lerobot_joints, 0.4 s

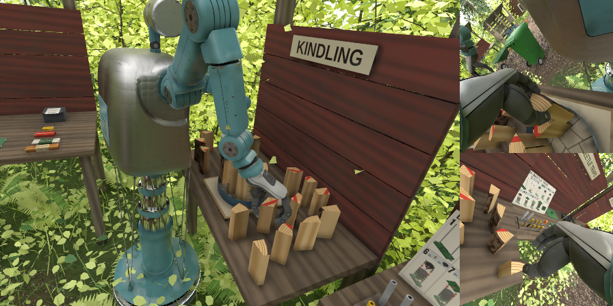R joints 13 140 -88 133 150 25 -9, 139 -592 1034, 0 0 -100, 62 -78 0, 45, tips 15 17 124, 22 77 126, 4 77 126. L joints 81 -14 -93 77 107 -63 -55, 255 -198 1006, 0 -1 -100, 75 67 -1, 49, tips 15 -15 124, 22 -77 126, 3 -81 126. Torso joints 387. Base. Camera -267 -964 1487, 51 73 -46, 84 -54 8
{"right_j1.pos": 13.5, "right_j2.pos": 140.1, "right_j3.pos": -88.3, "right_j4.pos": 132.9, "right_j5.pos": 149.8, "right_j6.pos": 24.9, "right_j7.pos": -8.7, "right_grip.pos": 47, "right_thumb_x.pos": 15.1, "right_thumb_y.pos": 16.5, "right_thumb_z.pos": 124.5, "right_index_x.pos": 21.6, "right_index_y.pos": 76.9, "right_index_z.pos": 125.6, "right_middle_x.pos": 4.3, "right_middle_y.pos": 77.1, "right_middle_z.pos": 125.5, "left_j1.pos": 80.7, "left_j2.pos": -13.9, "left_j3.pos": -93.0, "left_j4.pos": 77.1, "left_j5.pos": 106.8, "left_j6.pos": -62.9, "left_j7.pos": -54.5, "left_grip.pos": 51, "left_thumb_x.pos": 15.2, "left_thumb_y.pos": -15.2, "left_thumb_z.pos": 124.1, "left_index_x.pos": 21.8, "left_index_y.pos": -77.0, "left_index_z.pos": 125.6, "left_middle_x.pos": 3.5, "left_middle_y.pos": -80.8, "left_middle_z.pos": 125.5, "t1.pos": 386.6, "forward.pos": 0.0, "left.pos": 0.0, "turn_left.pos": 0.0}

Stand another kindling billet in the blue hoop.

{"right_j1.pos": 13.6, "right_j2.pos": 140.2, "right_j3.pos": -88.4, "right_j4.pos": 132.9, "right_j5.pos": 149.7, "right_j6.pos": 24.8, "right_j7.pos": -8.7, "right_grip.pos": 47, "right_thumb_x.pos": 15.2, "right_thumb_y.pos": 16.3, "right_thumb_z.pos": 124.5, "right_index_x.pos": 21.5, "right_index_y.pos": 76.9, "right_index_z.pos": 125.5, "right_middle_x.pos": 4.4, "right_middle_y.pos": 77.2, "right_middle_z.pos": 125.6, "left_j1.pos": 71.9, "left_j2.pos": -14.3, "left_j3.pos": -92.7, "left_j4.pos": 73.3, "left_j5.pos": 99.2, "left_j6.pos": -63.7, "left_j7.pos": -57.8, "left_grip.pos": 35, "left_thumb_x.pos": 15.8, "left_thumb_y.pos": -33.8, "left_thumb_z.pos": 121.1, "left_index_x.pos": 20.6, "left_index_y.pos": -67.2, "left_index_z.pos": 124.3, "left_middle_x.pos": 4.6, "left_middle_y.pos": -71.0, "left_middle_z.pos": 123.8, "t1.pos": 386.1, "forward.pos": 0.0, "left.pos": 0.0, "turn_left.pos": 0.0}
